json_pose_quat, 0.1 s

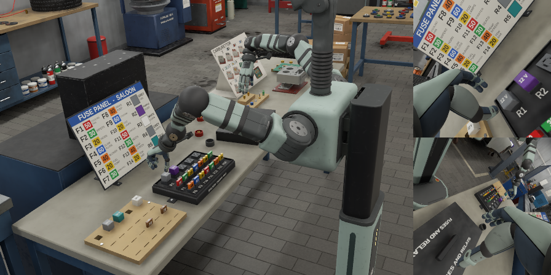R 520 -426 196, 0 0 -100, -14 99 0, 81, tips 13 -10 103, 18 89 104, 3 90 105, -11 90 102. L 584 191 87, 2 1 -100, -100 0 -2, 40, tips 12 -13 104, 20 -65 105, 5 -65 105, -8 -35 51. Base. Camera -355 1321 920, 48 -75 -44, -86 -51 -6
{"right": {"position": [0.520, -0.426, 0.196], "rotation": [0.001, 0.069, -0.998, -0.002], "gripper": 0.081, "thumb": [0.013, -0.010, 0.103], "index": [0.018, 0.089, 0.104], "middle": [0.003, 0.090, 0.105], "ring": [-0.011, 0.090, 0.102]}, "left": {"position": [0.584, 0.191, 0.087], "rotation": [0.009, -0.706, 0.708, -0.002], "gripper": 0.040, "thumb": [0.012, -0.013, 0.104], "index": [0.020, -0.065, 0.105], "middle": [0.005, -0.065, 0.105], "ring": [-0.008, -0.035, 0.051]}, "base": [0.000, 0.000, 0.000]}

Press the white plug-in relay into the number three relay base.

{"right": {"position": [0.520, -0.427, 0.196]}, "left": {"position": [0.592, 0.245, 0.085], "rotation": [0.005, -0.709, 0.705, -0.001], "gripper": 0.042, "thumb": [0.012, -0.012, 0.104], "index": [0.020, -0.066, 0.105], "middle": [0.005, -0.066, 0.105], "ring": [-0.008, -0.034, 0.054]}}
